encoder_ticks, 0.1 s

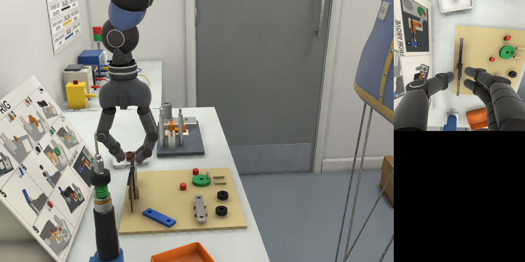R joints 108 2 -119 87 -63 20 -8, 775 147 126, -1 0 -100, -100 -7 1, 20, tips 0 -22 176, 15 20 178, -15 21 178. Torso joints 687. Camera 622 989 520, 0 -93 -38, -100 0 -1
3282,2067,696,3042,1336,2273,1953,20,0,-22,176,15,20,178,-15,21,178,687

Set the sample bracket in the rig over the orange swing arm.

3279,2067,695,3042,1338,2269,1954,20,0,-23,176,15,20,178,-15,21,178,687
